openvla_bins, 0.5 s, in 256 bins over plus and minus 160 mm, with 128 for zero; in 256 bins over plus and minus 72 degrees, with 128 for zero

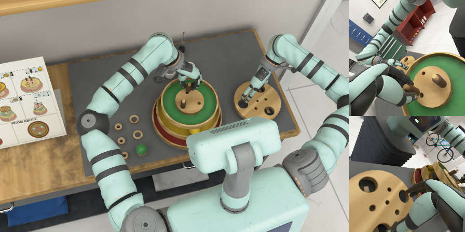R 285 -84 1356, -6 44 89, -71 61 -35, 78, tips 13 -6 104, 18 85 106, 4 85 105. L 46 -99 1223, -5 45 89, -100 -5 -3, 11, tips 13 -28 105, 20 -53 106, 5 -51 105. Base. Camera 1226, 5 -45 -89

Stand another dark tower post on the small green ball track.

128 128 128 128 128 128 248 128 128 128 128 128 128 128 128 128 127 129 128 128 128 128 0 128 128 128 128 128 128 128 128 128 128 128 128
